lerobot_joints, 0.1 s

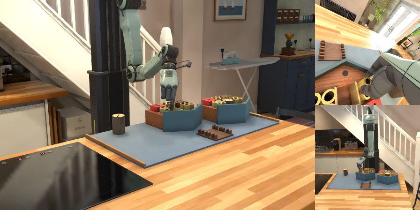R joints 9 4 118 -23 -93 34, 541 -141 1057, -1 1 -100, 64 -77 -1, 12, tips 20 34 149, 21 76 150, 9 53 80, -13 50 72. Torso joints 831. Base. Camera 1713 -1405 1494, -69 68 -25, 71 71 0
{"j1.pos": 9.2, "j2.pos": 3.8, "j3.pos": 117.9, "j4.pos": -23.2, "j5.pos": -92.8, "j6.pos": 33.7, "grip.pos": 11, "thumb_x.pos": 19.6, "thumb_y.pos": 33.6, "thumb_z.pos": 148.8, "index_x.pos": 20.6, "index_y.pos": 76.5, "index_z.pos": 150.2, "middle_x.pos": 8.5, "middle_y.pos": 53.3, "middle_z.pos": 80.5, "ring_x.pos": -13.5, "ring_y.pos": 50.2, "ring_z.pos": 71.6, "t1.pos": 830.6, "forward.pos": 0.0, "left.pos": 0.0, "turn_left.pos": 0.0}

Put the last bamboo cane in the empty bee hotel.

{"j1.pos": 9.2, "j2.pos": 2.8, "j3.pos": 115.9, "j4.pos": -23.1, "j5.pos": -90.0, "j6.pos": 34.9, "grip.pos": 0, "thumb_x.pos": 20.5, "thumb_y.pos": 40.4, "thumb_z.pos": 146.9, "index_x.pos": 21.4, "index_y.pos": 70.4, "index_z.pos": 148.6, "middle_x.pos": 8.5, "middle_y.pos": 53.3, "middle_z.pos": 80.5, "ring_x.pos": -13.4, "ring_y.pos": 49.4, "ring_z.pos": 72.2, "t1.pos": 830.6, "forward.pos": 0.1, "left.pos": 0.0, "turn_left.pos": 0.0}
